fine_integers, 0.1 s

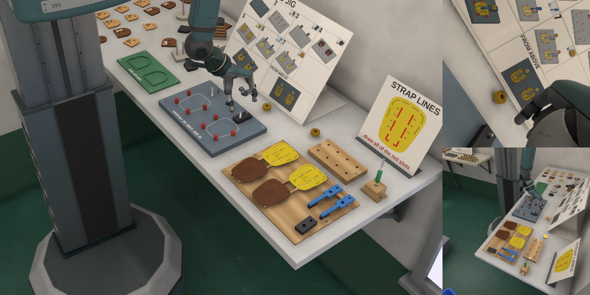R 213 425 898, 33 3 -94, -7 100 0, 42, tips 15 8 124, 15 86 125, 6 44 74. Base. Camera 1199 -274 1823, -62 40 -67, 52 85 2
21263,42525,89837,-1040,27991,238,4245,1515,774,12443,1465,8637,12535,603,4400,7363,0,0,0

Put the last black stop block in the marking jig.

21338,42496,89821,-1043,28011,244,4272,1510,787,12444,1470,8728,12536,604,4402,7376,1716,0,-4
